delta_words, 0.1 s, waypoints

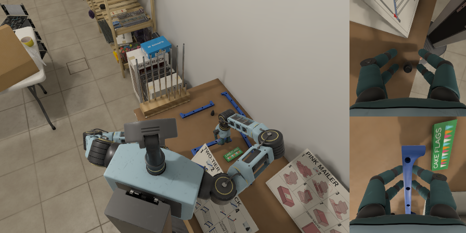R 254 1203 717, -1 100 0, 39 0 -92, 12, tips 19 -14 131, 19 14 131, -19 14 131, -19 -14 131. L -36 1244 560, 31 88 -36, -75 0 -66, 41, tips 19 29 131, 19 -29 131, -19 -28 131, -19 28 131. Base. Camera 1273, -1 81 59, 100 1 0

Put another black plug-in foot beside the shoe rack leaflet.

R left 1 tipaway 0 close 11t500518493i500469481m500469481r500530483 L up 5 away 1 ccw 1 close 2t500500500i500500500m500500500r500500500 B500500501
